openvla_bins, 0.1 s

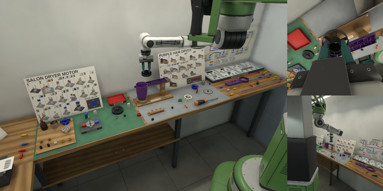R 20 -180 1327, 3 83 55, 99 -9 7, 31. Base. Camera 793, -3 -83 -55

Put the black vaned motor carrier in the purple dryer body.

126 128 124 128 128 128 0 128 128 128
